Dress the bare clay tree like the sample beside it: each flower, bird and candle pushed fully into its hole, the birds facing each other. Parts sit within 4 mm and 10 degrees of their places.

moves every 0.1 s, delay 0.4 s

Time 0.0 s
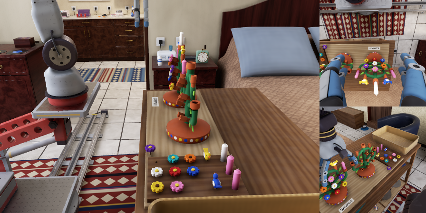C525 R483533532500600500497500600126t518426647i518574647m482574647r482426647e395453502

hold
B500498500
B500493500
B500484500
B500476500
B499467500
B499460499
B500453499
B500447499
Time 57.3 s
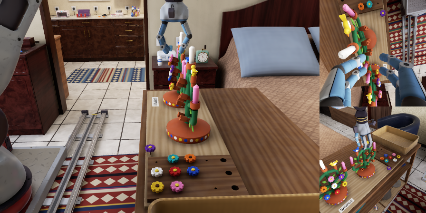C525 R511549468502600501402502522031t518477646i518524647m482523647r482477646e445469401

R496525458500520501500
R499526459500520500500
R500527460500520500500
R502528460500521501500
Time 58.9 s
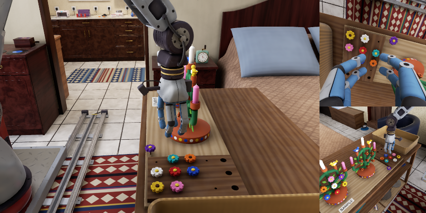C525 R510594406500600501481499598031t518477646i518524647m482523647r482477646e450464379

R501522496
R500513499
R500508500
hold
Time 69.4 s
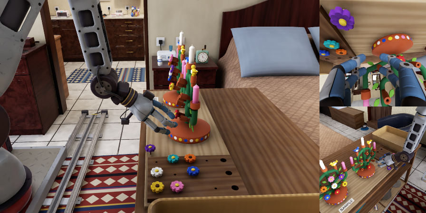C525 R509605435571569515490489599031t518477647i518524647m482523647r482476646e446470403

R495504455498500521500
R494505455496500521500
R493505457494499521500
R493506459493498520500
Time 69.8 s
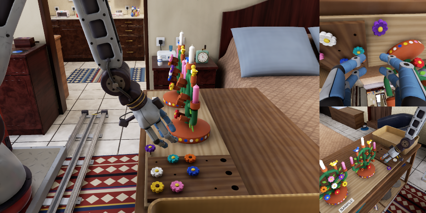C525 R507606417549586517494484599031t518477647i518524647m482523647r482476646e448464386

R492507460492498518500
R491508461491499517500
R492508468493500513500
R494510478495501508500
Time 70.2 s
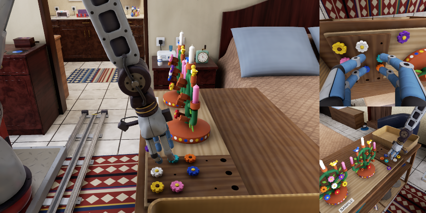C525 R504608400522597512498489599031t518477647i518524647m482523647r482476646e450463376

R496510489498501504500
R499510496
R500506500
R500503501
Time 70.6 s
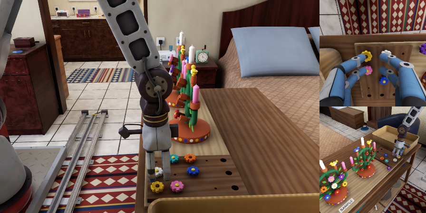C525 R500611385501600502498498600031t518477647i518524647m482523647r482476646e456466373

hold
hold
R500506500499500500500
R499512500
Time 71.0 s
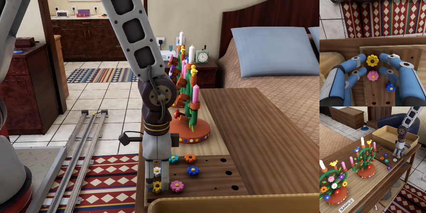C525 R499615383499600501499499600031t518477647i518524647m482523647r482476646e459467373

R499513500
R499509500
R500505500
hold
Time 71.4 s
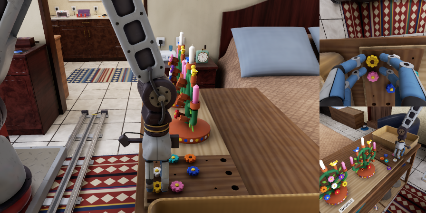C525 R499617383499600500499500600031t518477647i518524647m482523647r482476646e461469374

hold
Rt500502500i500498500m500497500r500501500
Rt500506500i500494500m500494500r500505500
Rt500509500i500491500m500491500r500508500
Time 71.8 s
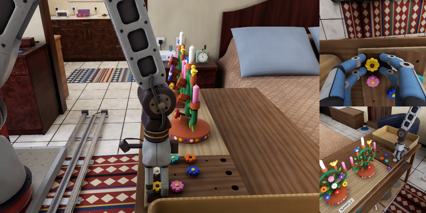C525 R499620383499600500499500600031t518477647i518524647m482523647r482476646e463470374

Rt500511500i500489500m500494500r500511500
Rt500506500i500494500m500494500r500505500
Rt500501500i500494500m500499500r500500499
Rt500505498i500493497m500490496r500507497
Rt500510495i500486493m500483492r500515494
R500499500t500515493i500482490m500478490r500521491
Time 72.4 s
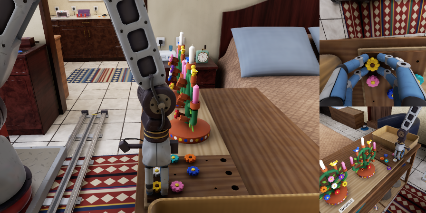C525 R499620383499600500499500600013t518486647i518515647m482517647r482484647e463470374

R500491500i500483491m500480491
R501483501500500499500
R506479510502500495500t499512495i500484493
R511482521504500490500
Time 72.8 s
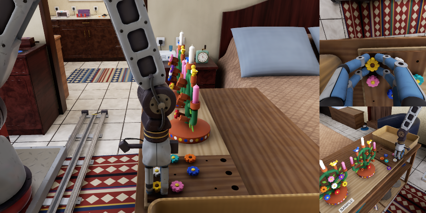C525 R499620383499600500499500600008t519488646i518511646m482513646r482485646e463470374

R512486526506502486500
R511490525507504485500
R508494520506504487500
R507496515504502490500
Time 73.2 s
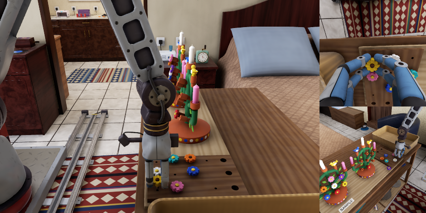C525 R501613385504600502499498600006t519489646i518511645m482513646r482485646e456466374

R505497512503502492500
R504497513503501492500
R505497515503502491500
R507496521502502488500
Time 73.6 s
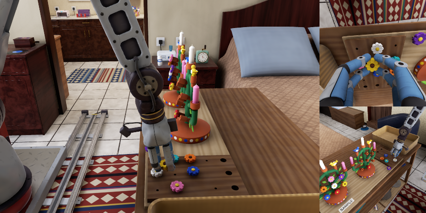C525 R505609395523597509502490600006t519489646i518511645m482513646r482485646e451464376

R509494528502503484500
R510493532501502481500
R509493534501502480500
R507493535500502480500
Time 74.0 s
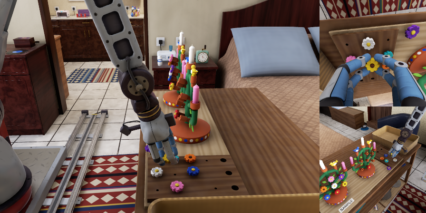C525 R508608400534593513503486599006t519489646i518511645m482513646r482485646e450464379

R506493535499501481500
R504493534497501481500
R501493533496500481500
R497494533495500481500
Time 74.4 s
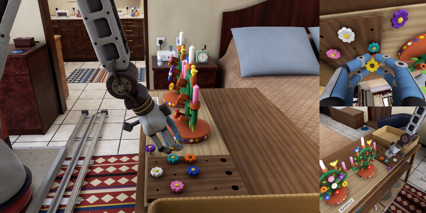C525 R512605413557581512502484599006t519489646i518511645m482513646r482485646e449466390

R494494532494500481500
R490495531493501481500
R486495528493500482500
R484497528494499484500
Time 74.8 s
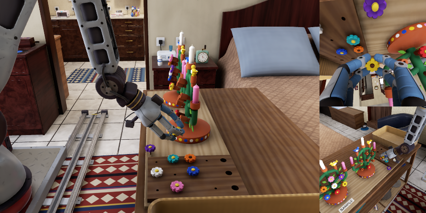C525 R514602427576564508499488599006t519489646i518511645m482513646r482485646e447472406

R486498526496499487500
R495501519498499492500
R504503510
R508503504
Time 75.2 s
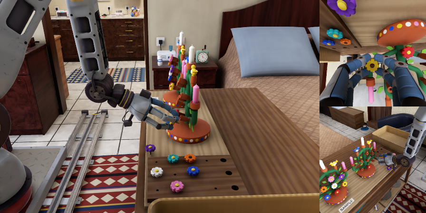C525 R510600439590544502498498600006t519489646i518511645m482513646r482485646e442481423

R507502501
hold
hold
hold
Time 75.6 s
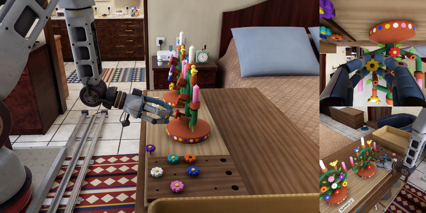C525 R509600446594535502497501600006t519489646i518511645m482513646r482485646e441485429

R500501501
R502501501500501501500
R505502501499502502500
R506501501499502502500
